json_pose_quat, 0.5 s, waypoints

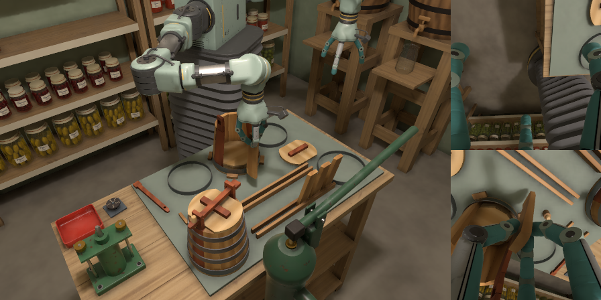R 411 -462 202, 2 -2 -100, -39 -92 1, 9, tips 0 -17 146, 9 7 144, -7 7 144. L 544 27 276, 0 0 -100, 0 -100 0, 142, tips 0 82 147, 71 -41 147, -71 -41 147. Base. Camera 742 -1198 856, -38 66 -65, 88 47 -4
{"right": {"position": [0.411, -0.462, 0.202], "rotation": [0.009, 0.980, -0.197, 0.010], "gripper": 0.009, "thumb": [0.000, -0.017, 0.146], "index": [0.009, 0.007, 0.144], "middle": [-0.007, 0.007, 0.144]}, "left": {"position": [0.544, 0.027, 0.276], "rotation": [0.000, -1.000, -0.002, 0.001], "gripper": 0.142, "thumb": [0.000, 0.082, 0.147], "index": [0.071, -0.041, 0.147], "middle": [-0.071, -0.041, 0.147]}, "base": [0.000, 0.000, 0.000]}

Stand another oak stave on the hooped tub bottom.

{"right": {"position": [0.332, -0.440, 0.195], "rotation": [0.013, 1.000, 0.023, 0.009], "gripper": 0.000, "thumb": [0.000, -0.002, 0.138], "index": [0.009, -0.003, 0.142], "middle": [-0.008, -0.003, 0.142]}, "left": {"rotation": [0.000, -1.000, -0.001, 0.000]}}
